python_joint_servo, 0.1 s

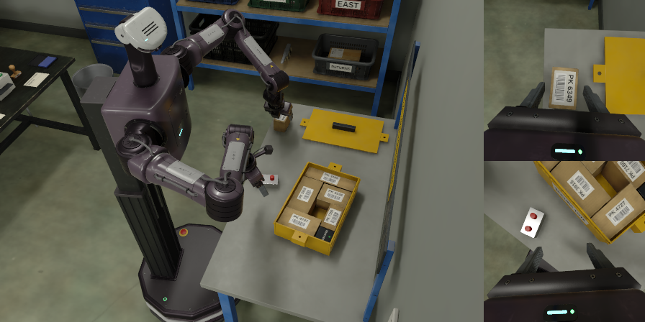R joints 90 29 -102 124 -72 -22 -30, 382 -30 152, 25 15 -96, 53 -85 0, 86. L joints 96 62 -129 104 -69 -30 27, 426 440 68, 12 45 -88, 96 -27 0, 76. Torso joints 801. Base. Camera 540 -978 1305, -15 67 -73, 99 14 -7
right.servo_j([1.572, 0.513, -1.779, 2.169, -1.251, -0.381, -0.526])
right.gripper.move(0.086)
left.servo_j([1.673, 1.090, -2.246, 1.811, -1.207, -0.530, 0.477])
left.gripper.move(0.076)
torso.move(0.801)
base.move(0.000, 0.000, 0.000)

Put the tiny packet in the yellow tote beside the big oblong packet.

right.servo_j([1.570, 0.513, -1.781, 2.168, -1.249, -0.384, -0.527])
left.servo_j([1.641, 1.103, -2.209, 1.809, -1.212, -0.545, 0.467])
left.gripper.move(0.050)
torso.move(0.802)
